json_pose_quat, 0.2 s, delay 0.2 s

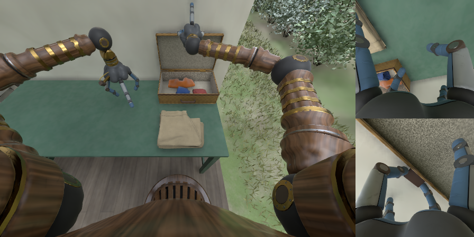R 1017 -74 1210, 99 -1 -15, 1 100 0, 54, tips 0 -37 178, 120 0 175, 0 37 178, -125 0 173. L 646 317 1035, 0 -1 -100, -47 88 -1, 90, tips 0 55 179, 146 0 158, 0 -55 179, -146 0 157. Base. Head 0 56. Camera 109 2 1542, 55 0 -83, 1 -100 0
{"right": {"position": [1.017, -0.074, 1.210], "rotation": [0.653, 0.003, 0.757, -0.003], "gripper": 0.054, "thumb": [0.000, -0.037, 0.178], "index": [0.120, 0.000, 0.175], "middle": [0.000, 0.037, 0.178], "ring": [-0.125, 0.000, 0.173]}, "left": {"position": [0.646, 0.317, 1.035], "rotation": [0.002, -0.241, 0.971, -0.003], "gripper": 0.090, "thumb": [0.000, 0.055, 0.179], "index": [0.146, 0.000, 0.158], "middle": [0.000, -0.055, 0.179], "ring": [-0.146, 0.000, 0.157]}, "base": [0.000, 0.000, 0.000], "head": [0.005, 0.979]}

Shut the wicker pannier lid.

{"right": {"position": [0.973, -0.074, 1.207], "rotation": [0.616, 0.002, 0.787, -0.003], "gripper": 0.039, "thumb": [0.000, -0.022, 0.171], "index": [0.115, 0.000, 0.177], "middle": [0.000, 0.014, 0.168], "ring": [-0.119, 0.000, 0.176]}, "left": {"middle": [0.000, -0.054, 0.179]}}
